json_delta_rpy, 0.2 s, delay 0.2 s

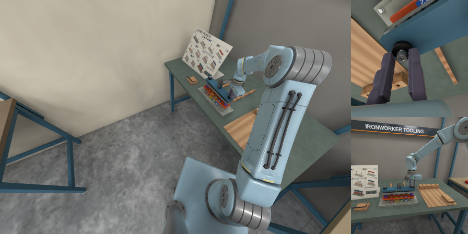R 633 72 150, -1 0 -100, 87 50 -1, 20. Camera 6 209 700, 51 20 -84, 36 -93 0

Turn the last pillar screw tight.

{"arm": {"position": {"x": -3.8, "y": 1.3, "z": -0.2}, "rotation": {"roll": 0.5, "pitch": 0.0, "yaw": 24.2}}}
